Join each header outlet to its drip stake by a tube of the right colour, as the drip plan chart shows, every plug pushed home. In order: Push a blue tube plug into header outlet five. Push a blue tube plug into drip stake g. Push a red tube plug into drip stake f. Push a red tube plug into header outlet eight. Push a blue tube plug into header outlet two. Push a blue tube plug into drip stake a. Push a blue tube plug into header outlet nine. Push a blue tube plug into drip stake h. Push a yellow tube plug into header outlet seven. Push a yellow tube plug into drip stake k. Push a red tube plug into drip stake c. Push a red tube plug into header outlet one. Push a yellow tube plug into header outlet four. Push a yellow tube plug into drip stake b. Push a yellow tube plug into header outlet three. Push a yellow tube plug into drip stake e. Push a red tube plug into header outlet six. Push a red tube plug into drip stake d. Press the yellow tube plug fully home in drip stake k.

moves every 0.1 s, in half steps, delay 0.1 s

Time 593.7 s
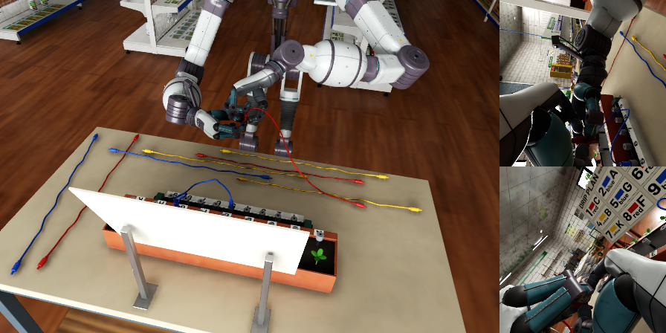C542 R504656479600500506506500400000t524545633i529570635m509556579e440685613 L500652477493566425599514502008t524462633i526422636m508446592e640633539

Li500505500
Li500505500
Li500505500
Li501505500
Li501505500
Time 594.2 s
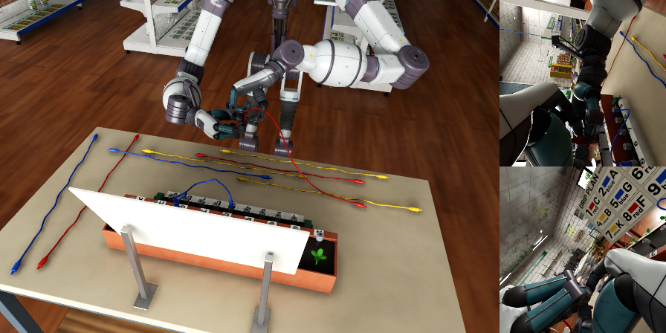C542 R504656479600500506506500400000t524545633i529570635m509556579e440685613 L500652477493566425599514502006t524464633i527429636m508446592e640633539

Lt500498500i500502499
Lt501495499i501504498m500500499
Lt501494498i501504497m500500497
Lt501494498i501505497m500500496
Lt501494498i501506497m500500496
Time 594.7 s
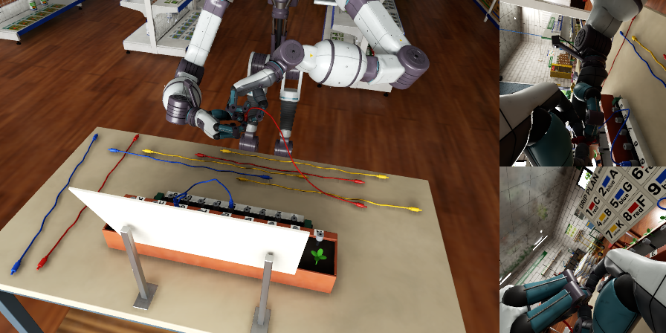C542 R504656479600500506506500400000t524545633i529570635m509556579e440685613 L500652477493565425599514502003t524462633i528432636m508445591e640633539

Lt501494498
Lt501493498i501506497m500501497
Rt503512495 Li501507497m500501497
Lt501492498m500500497
Lt500491497i501508496m500500497
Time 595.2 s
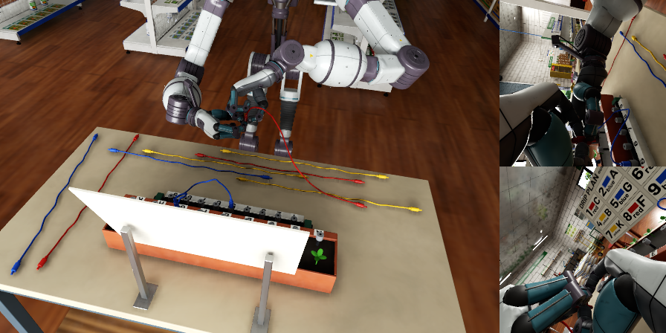C542 R504656479600500506506500400000t524545633i529570635m509556579e440685613 L500652477493566425599514502002t524461633i528433635m508445588e640633539

hold
Lt501490496i502509495m500501497
hold
Lt501489496i502510495m500500497
hold
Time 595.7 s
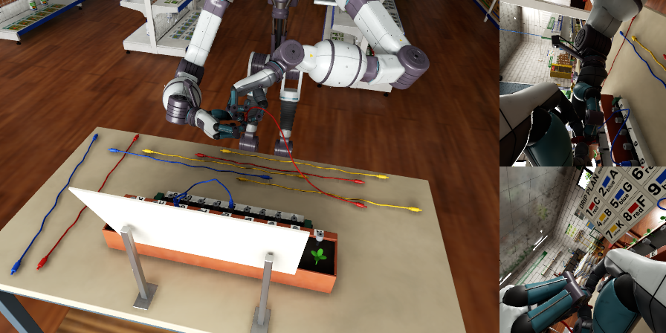C542 R504656479600500506506500400000t524545633i529570635m509556579e440685613 L500652477493566425599514502001t524461633i528433635m508445586e640633539

Lt502488495i502511494m500500497
Rt502506498i500493497
Rt501500500i500499500 Lt502486495i502512494m500501497
Rt500499500i500501500 Li500513493
hold
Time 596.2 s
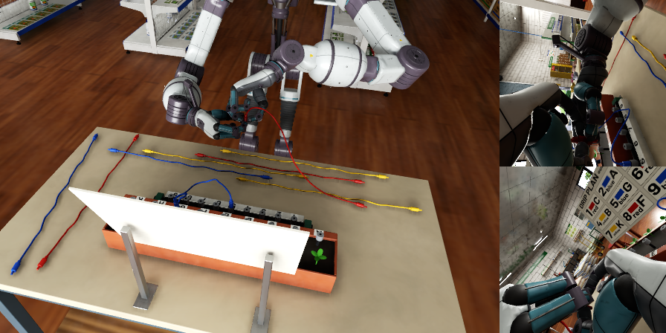C542 R504657479600500506506500400000t524543634i529570635m509556579e440685613 L500652477493565425599514503001t524461633i532434635m508444583e640633539

Rt501501499i500501500 Lt502484494m500500497
Rt501500499i500501500 Lt502484493i501514491
Rt501495499i500505499m500500501 Lt502485494i502513493
Rt501491500i499510500m500499506 Lt502489496i502510495m501500497
Rt500490500i497509500m500498509 Lt502491497i500508496
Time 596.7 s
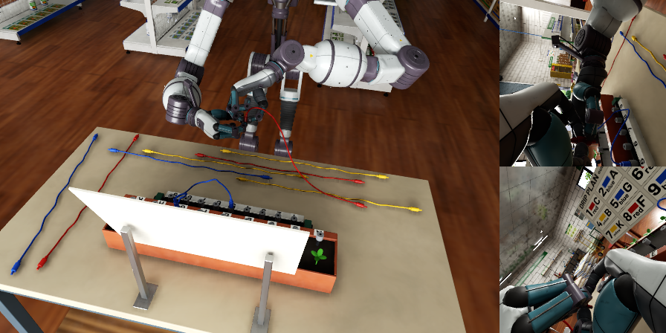C542 R504656479600500506506500400003t524542633i529574635m509556579e440685613 L500652477492566425599514502001t523461633i529434636m508444581e640633539

Rt500492500i497505501m500498509
Rt500499500i498500500m500500507 Lm500500499
Rt500502500m500500505
Rt500503500
Rm500500502
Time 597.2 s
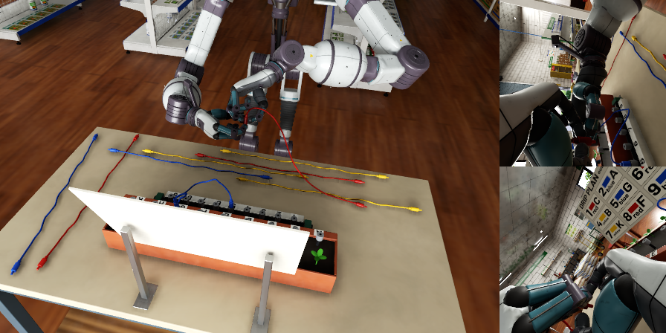C542 R504656479600500506506500400014t524533633i526581635m509554591e440685613 L500652477492566425599514502002t523461634i528434636m509444579e640633539

R497500500t500501500 L500498500
R489502500 L500492497
R476504499 L493488485501498501500
R462508497 L482488466503492500500
R448512494500500503500 L472498443504486498500
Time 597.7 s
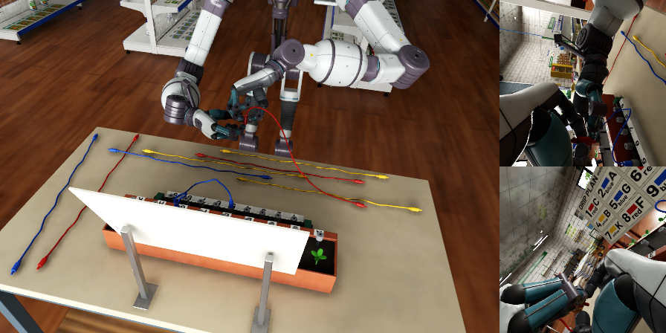C542 R502657479600500506506500400012t524535633i526581635m509554593e439685613 L500650475493566425599515503002t523461634i528434636m509444579e640633539

R433514492500500506500 L461508422506482500500t501489496i501509495
R422514486500502508500 L455516408506480503500
R416518484499502510500 L452518402504478501500t502488495i502510494
R412520485500500511500e456470488 L454520401506476500500t502486494i502512493e406500471
R410518484499500513500 L454518401506476500500t503485493i503513492
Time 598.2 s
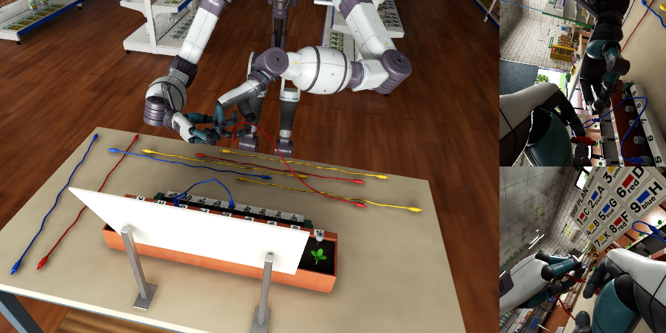C542 R484661476600506505505500400012t524535633i526581635m509554593e432681612 L490653455504570429597514520002t523461634i528434636m509444579e621635532

R410518484500502514500 L452518399504478501500t503483493i501514491
R413520484500502514500 L452520399504478501500t503482492i500515490
R410520484500502514500 L455520402504478501500
R412518482499502513500 L455522405504478501500e391478487
R410520484499502513500 L461528413503480503500
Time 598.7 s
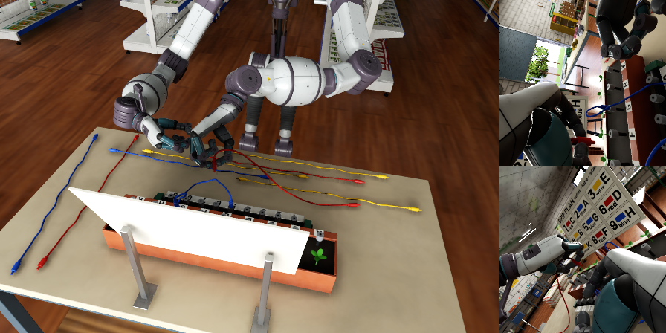C542 R460666472598517504504500400012t524535633i526581635m509554593e422672607 L479658428518574436591513540001t523461633i528435636m509444578e593632526

R410518484500502514500 L470538430501486501500
R415516485500502514500 L480548451500492500500
R420516485499502513500 L491554469
R435514487499500513500 L495552482
R454510490 L498540490
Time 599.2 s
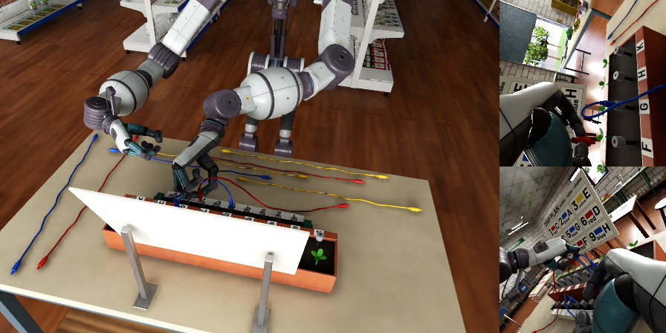C542 R436672467596528502502500400012t524535633i526581635m509554593e416663600 L472669412525577441585512551001t523461633i528435636m509444578e571629525

R476504494500500506500 L500522494t503484493i503514491
R490502499 Lt503483493
Lt503482492i503515490
hold
hold
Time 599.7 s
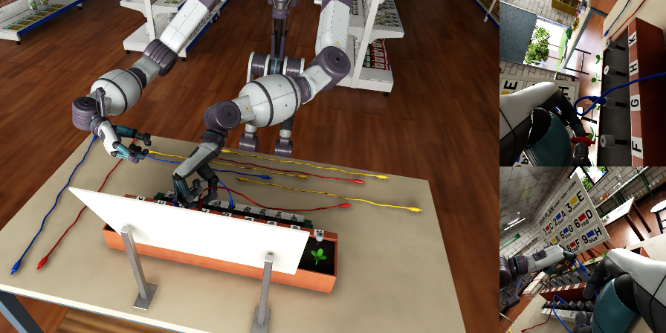C542 R429673466595532503503500400012t524535633i526581635m509554593e414659597 L471675410525576440585512551001t523461633i528435636m509444578e569631526

hold
hold
R500500500
L500502500503500500500
L499506501509500503500
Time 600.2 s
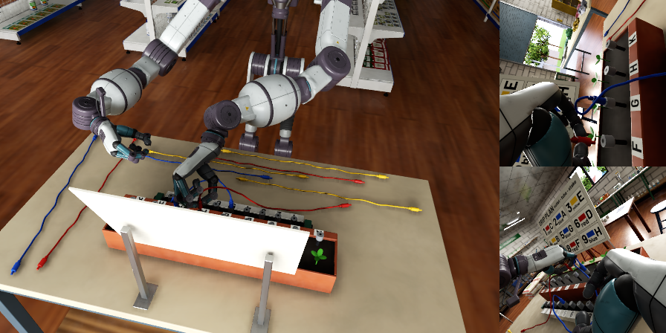C542 R429674466595532503503500400012t524535633i526581635m509554593e414659597 L471675410525576440585512551001t522461633i528435636m509444578e569631527

L496508502514500505500
L496508502514500505500
L499508501510500504500
L499510501t503484493i502514491
L500510500t503483493
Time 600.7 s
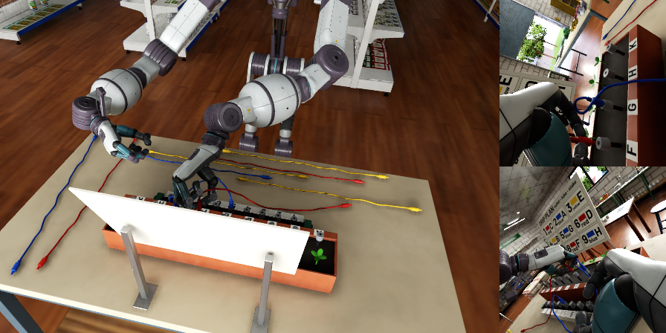C542 R429674466595532503503500400012t524535633i526581635m509554593e414659597 L471677411522583448585511552001t522461633i528435636m509444578e568630526

L500508500i502515490
L500508500
L500508500t504482492
L500508500
L500506500501500499500
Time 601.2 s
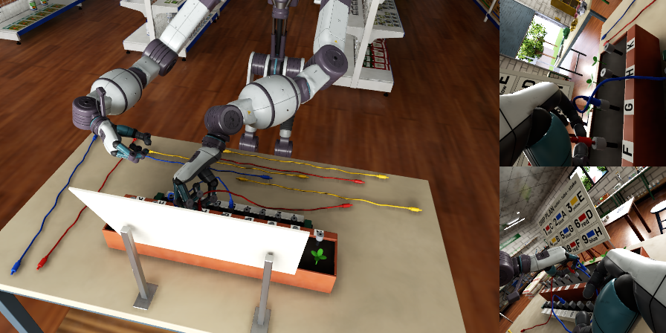C542 R429673466595532503503500400012t524535633i526581635m509554593e414659597 L471679411521583448585511552001t522460633i529435635m509444578e567630527

hold
hold
hold
L501508499501500501500
L501512496
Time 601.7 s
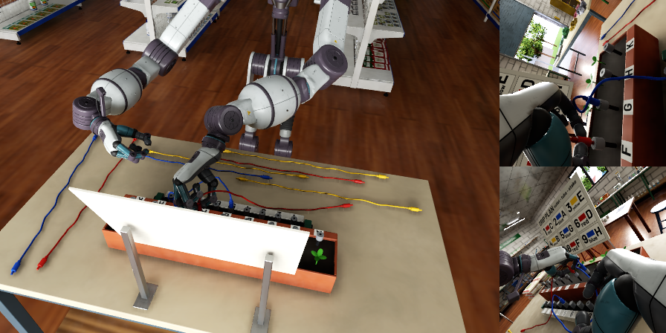C542 R430674466595532503503500400012t524535633i526581635m509554593e414659597 L471679411521583449585510552001t522460633i529435636m509444578e567630527

L501516496501500501500
L501518496
L503520497
L501522496
L501526496
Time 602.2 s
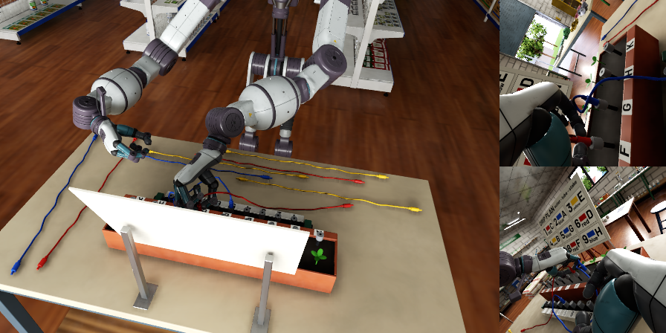C542 R430673467595532503503500400012t524535633i526581635m509554593e414659597 L471680411520584450584511552001t522460633i529435635m509444578e566630527

L501522496
L501518499500500497500
L501512499
L500508497
L500502497
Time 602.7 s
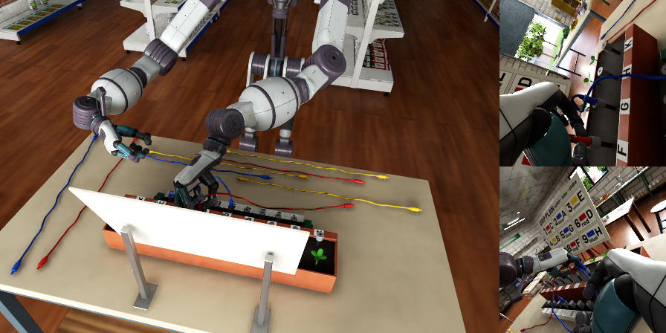C542 R430674467595532503503500400012t524535633i526581635m509554593e414659597 L471681411520584450584511553001t522460633i529434635m509444578e566631527

L501500499e506494497
L501498499
hold
L500498500
hold
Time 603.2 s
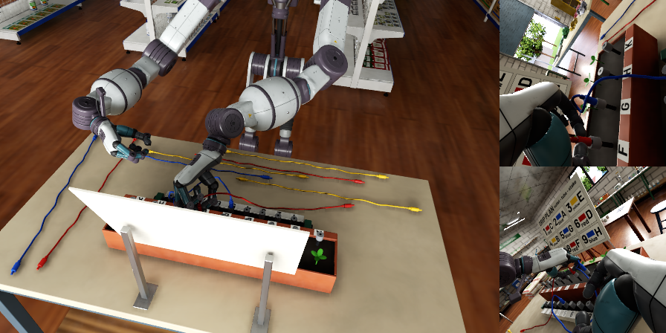C542 R429673466595532503503500400012t524535633i526581635m509554593e414659597 L471681411520584450584511552001t522460633i529435635m509444578e567630526

hold
R503500503497500503500 Lt503483492i501514491m500500501
R504498504496498507500 Lt502489495i500507495m500501504
R509496505493494513500 L500500500t502497498i499495498m500502509
R512492508489492517500 Lt502502500i498487500m500499510
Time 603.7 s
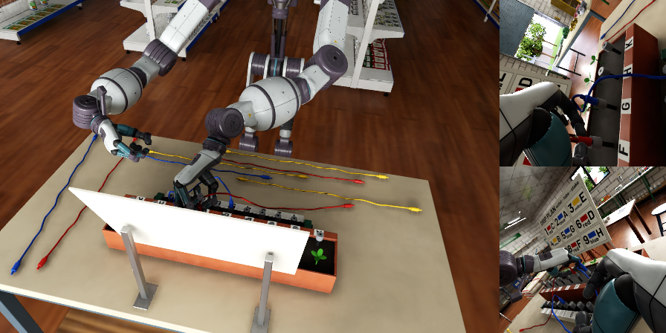C542 R430673466594534502503498400012t524535633i526581635m509554593e413659597 L471681410520584450584511552001t523460633i529434635m509444579e567630526

R514490511488492522500e485494513 L497498503t501503500i498487500m500501511
R516490512486492523500 L496496507i497488501m499499510
R514490511485490524500 L495490511i498492500m499500509
R516490512485490524500 L495478514m499500506
R517486511486490523500 L492460520i499498500m500501500
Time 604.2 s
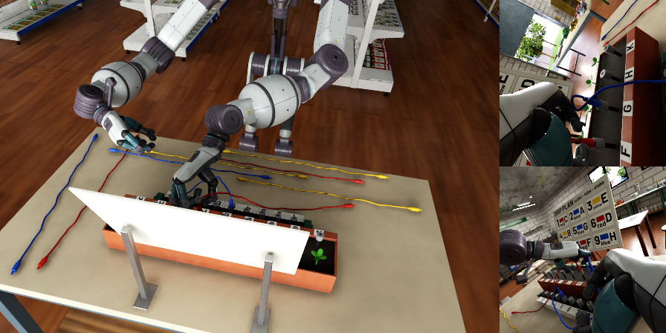C542 R433671469585552504512488402012t524535633i526581635m509554593e410658600 L471679412521584450584510553011t524463633i526418635m508445595e567630526

R519486512486490523500 L492446528t500499500i499500500
R517486514486490523500 L497444544503494503500t500499500i499502500m500501497
R514488514486490523500 L507450559504488504500i500502500m500500498
R516488512485490522500 L519468573504484507500i500503500e552524503
R519486512484490523500 L529484586507478510500i500503500e557534510
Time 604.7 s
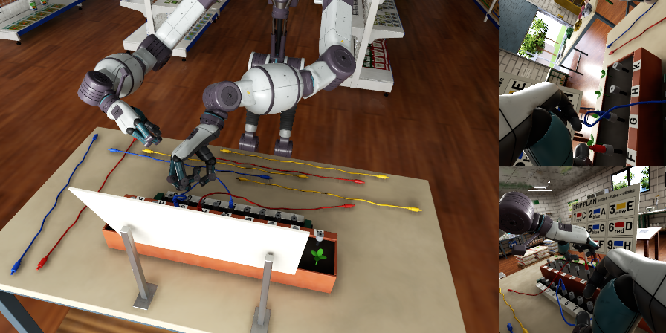C542 R437668472571570503525479405012t524535633i526581635m509554593e407657603 L470666422521585452582512556010t524463633i526418635m508446594e574630525

R519488512485490524500 L538496591510476510500m500500499e553542514
R517484511486490523500 L540498588510474510500e549542519
R517486514486490523500 L553504572509474508500i500501500e550538520
R517488514486490523500 L566506552509476508500e554532518
R516488512486490523500 L584508528509476508500e563526518
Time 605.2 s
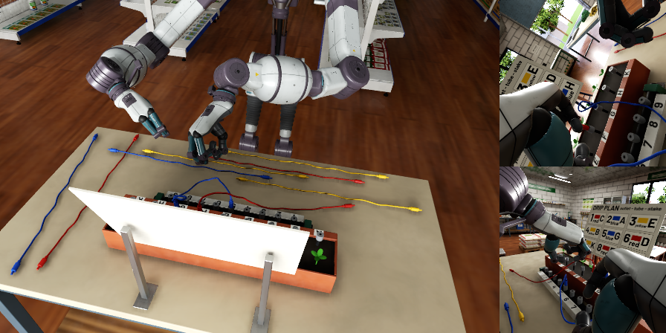C542 R441665475554584498538473412012t524535633i526581635m509554593e404656606 L480664444521590462567515572009t524462633i526420635m508446593e589641530

R519490512486490523500 L599514512509476508500e570522519
R520488511485490524500 L606514502509478508500
R519490512486490523500 L607514497509478508500
R517490514486490523500 L607516497509478508500
R516490515486490523500 L606514499509478508500
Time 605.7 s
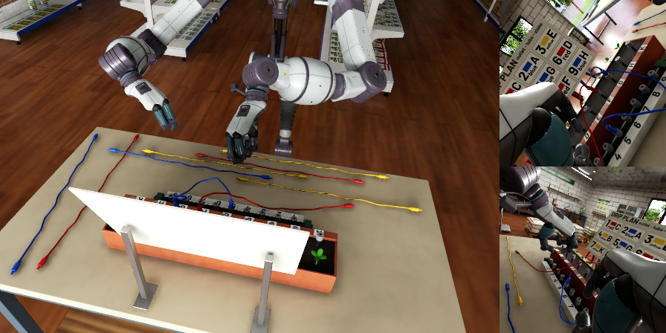C542 R445662478535593490552472420012t524535633i526581635m509554593e401654609 L505666449519594472550515585009t524462633i526421635m508446593e608647536

R517488514486490523500 L606514499507478507500e573506525
R519490512486490523500 L606514499507478507500e574502526
R520490514486490523500 L606514499509478508500
R519490515486490523500 L606514499509480508500
R517490514486490523500 L605514500506480508500
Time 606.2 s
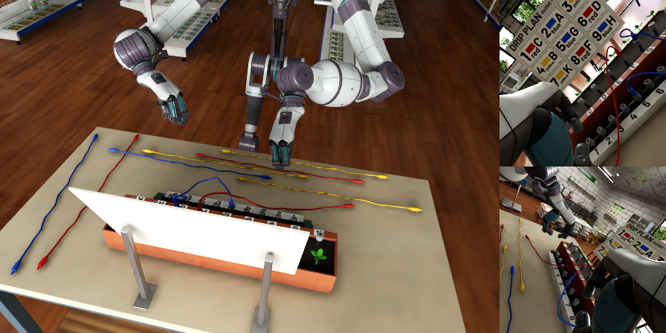C542 R449659482515597479565475429012t524535633i526581635m509554593e398652612 L534670449516597482531512594009t524462633i526421635m508446593e628650543

R517492514486488523500 L605518500506478508500
R517492514485488524500 L603524499507478507500e563498535
R516490515484490523500 L600530499507480507500e562494537
R517492514486490523500 L599536500506480508500e559498540
R517492514486490523500 L598542502506480508500
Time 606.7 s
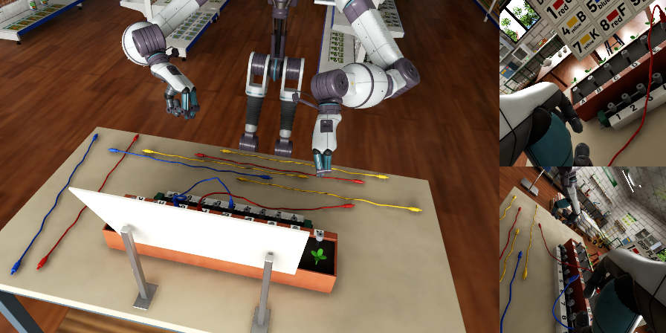C542 R452656485497594466577481439012t524535633i526581635m509554593e395650614 L561676449510599491511508599009t524462633i526421635m508446593e645650553

R517492514486490523500 L599544500506480508500
R517490514486490523500 L596542498506482508500
R516492515486490523500 L592546499507482507500
R516494515486492523500 L583552499507484507500
R516494512486492523500 L564560500503488506500
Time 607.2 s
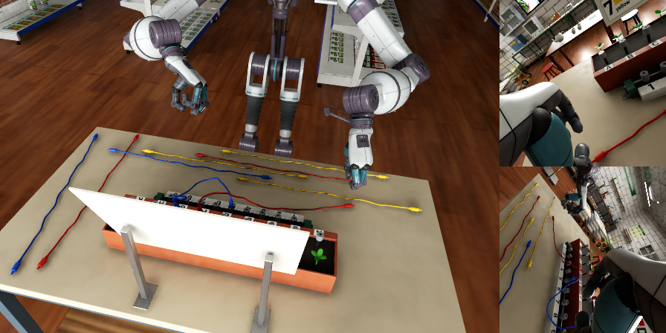C542 R456654488481586453585491448012t524535633i526581635m509554593e393649616 L587687450503600498493502600009t524462633i526421635m508446593e658650565

R514494511486492520500 L541564500502492504500
R510496510490492516500 L520556502e505508515
R506498506495496509500 L506540500
R501498501497498503500 L500518500499498499500
L499510501
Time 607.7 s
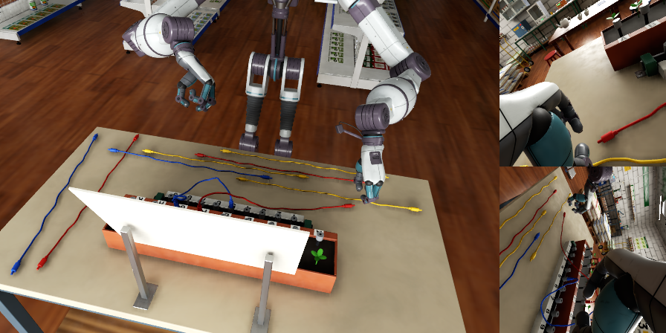C542 R459651490471577443589500454012t524535633i526581635m509554593e392648617 L597701450500600500487500599009t524462633i526421635m508446593e661652570

hold
hold
L490510496500498500500
L479520491500496500500
L469528487500494500500
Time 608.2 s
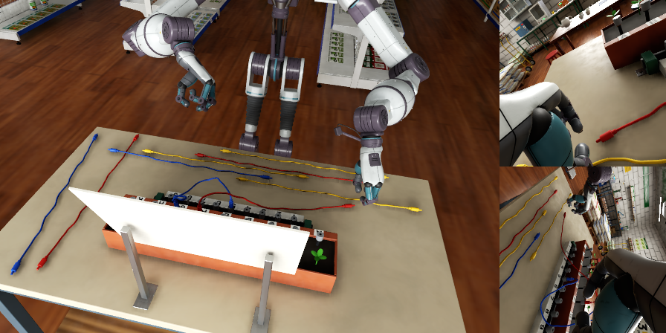C542 R459652490471577443589500455012t524535633i526581635m509554593e392648618 L596703450500600500485500599009t524462633i526421635m508446593e660654570

L470532485500494500500
L480532489500496500500
L493528496499498499500
L500520500
L501514501
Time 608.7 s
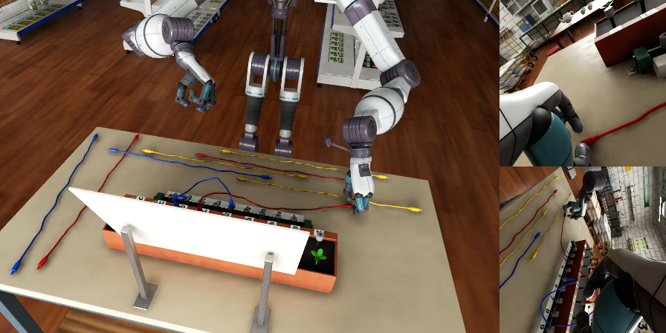C542 R459652490471577443589500455012t524535633i526581635m509554593e392648617 L590711447500600500481500598009t524462633i526421635m508446593e652658568

L500508500
hold
hold
hold
hold
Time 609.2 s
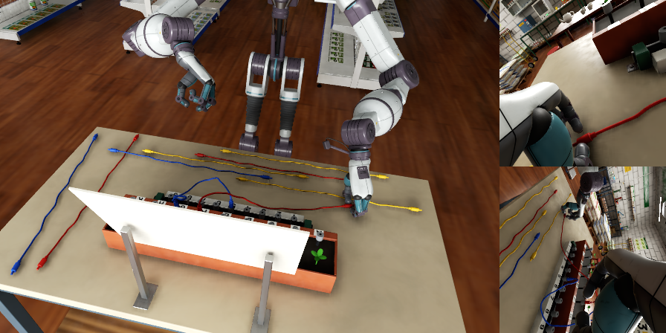C542 R459652490471577443589500455012t524535633i526581635m509554593e392648618 L590713447500600500481500598009t524462633i526421635m508446593e652659568

L501504501
L500508500
L500510500
L500514500
L500500500
hold
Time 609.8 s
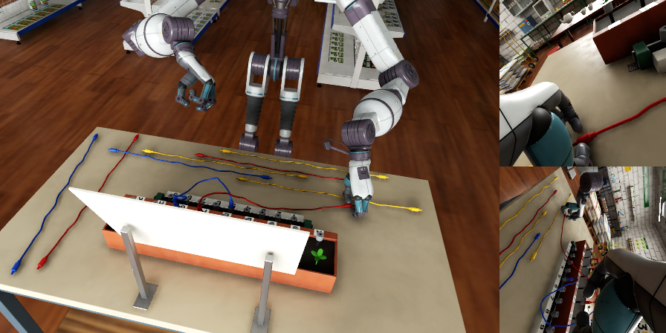C542 R459652491471577443589500455012t524535633i526581635m509554593e392648618 L590714447500600499481501598008t524463633i526422634m508446593e652659568

Li500499501
hold
hold
hold
L499504501t500497500i500503501
Lt500495500i500504501
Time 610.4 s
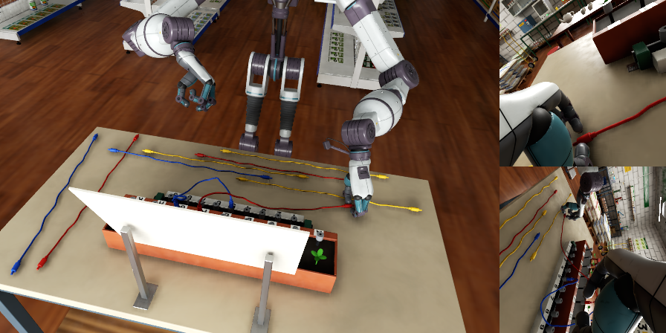C542 R459652491471577443589500455012t524535633i526581635m509554593e392648618 L590713447500600500481500598008t524463633i526421635m508446593e652659568

L500506500503500500500i500505500
Lt500497500i500505500
Lt500498500i500505500
L499504501500500500500t500498500i500504501
Lt500500499i500501500
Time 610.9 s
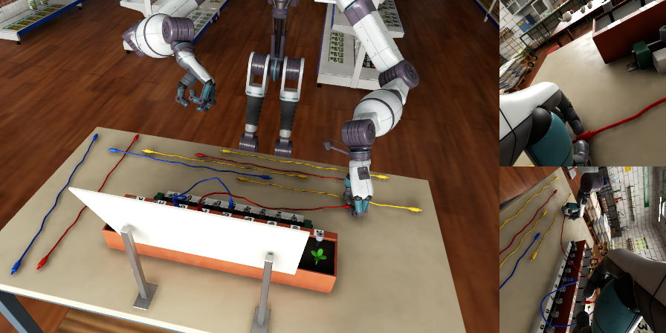C542 R459652490471577443589500455012t524535633i526581635m509554593e392648618 L590714447500600501481499598001t524458633i527427635m508446593e652659568

Lt501494496i501505497m500500497
Lt502489494i502509495m500501496
Lt502488494i502510495
Lt501488495i502511495m500500496
L499496501m501500496
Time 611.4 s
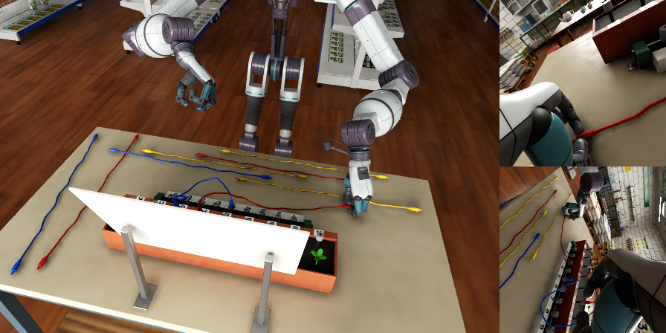C542 R459652490471577443589500455012t524535633i526581635m509554593e392648618 L590714447500600500481500598000t525456632i527429634m508447589e652659568

L497488503i502512495m501500496
R506498500 L490470504500500503500t502489495m500500496
R516494501 L480454506502502507500m500500496
R528490502 L469446512503506517500
R538486500 L462448514505508524500m500499497
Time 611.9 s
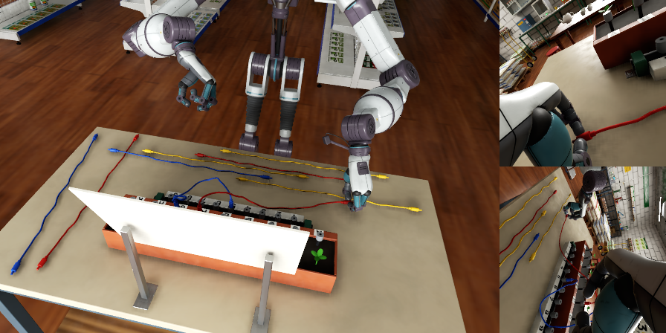C542 R461651490471577443589500455012t524535633i526581635m509554593e392648617 L588708448498600501482499598000t524455632i527429635m509446583e652659568

R547484500 L459452517505510530500
R548484502 L457454517505510535500
R548484502 L457456517507510537500i502512493m500499498
R548482502 L454456517507512537500e510498507
R550480500 L454456517507512537500
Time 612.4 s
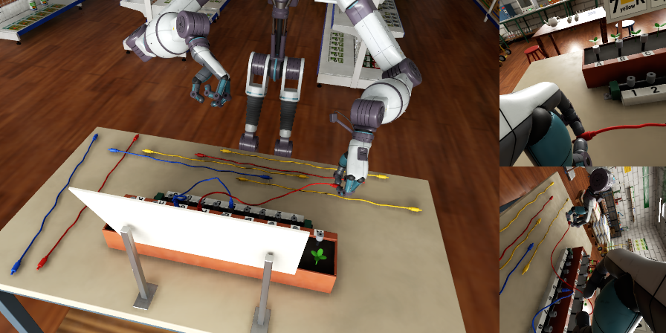C542 R472647491471577443589500455012t524535633i526581635m509554593e398650609 L576695452472596506492491599000t524455632i527429635m509445580e655658569

R548484502 L454458517507512537500
R548482502 L450460518505512538500
R548482502 L448462520505510538500
R548482502 L443466523507510537500
R548482502 L438470524505512535500
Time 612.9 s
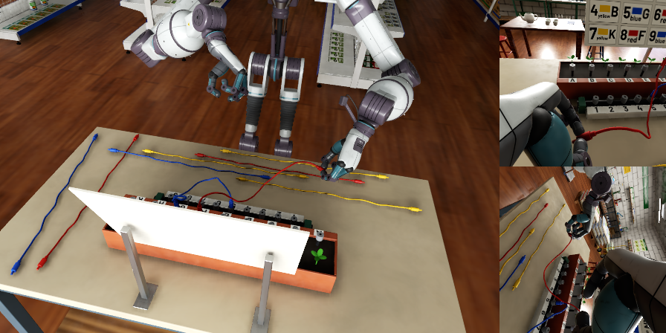C542 R485642491471577443589500455012t524535633i526581635m509554593e405652599 L561683458444581515506486599000t524455632i527430635m509445578e655660571

R550482500 L436470524505512535500
R550484500 L436472524507512537500
R547482500 L436472524507510537500
R545486499 L434474526505510538500
R538492495 L433472524504512537500
